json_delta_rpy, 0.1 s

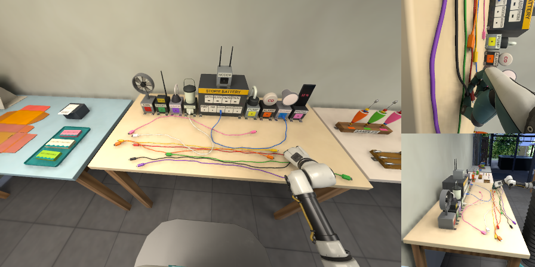R 486 -436 4, 39 -62 -68, 85 53 0, 1, tips 18 35 106, 19 58 108, 7 44 71, -10 40 63, -21 39 57. Base. Camera 93 2 583, 68 6 -74, 8 -100 -1

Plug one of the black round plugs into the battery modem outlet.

{"arm": {"grip": 0.00, "thumb": {"thumb_x": 0.8, "thumb_y": 2.7, "thumb_z": -2.1}, "index": {"index_x": 1.0, "index_y": -2.4, "index_z": -2.2}, "middle": {"middle_x": 0.0, "middle_y": 0.0, "middle_z": -1.0}, "little": {"little_x": 0.0, "little_y": 1.0, "little_z": -1.8}}}
